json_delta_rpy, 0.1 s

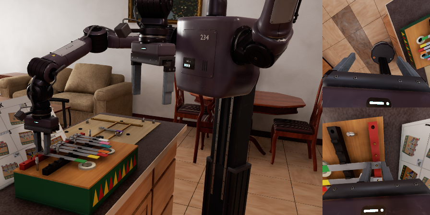R 592 -276 135, 0 1 -100, 54 -84 0, 26. L 477 187 411, 0 0 -100, 0 -100 0, 110. Base. Camera 897 737 548, -62 -75 -24, -78 63 5

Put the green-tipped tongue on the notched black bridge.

{"right": {"grip": 0.37}}
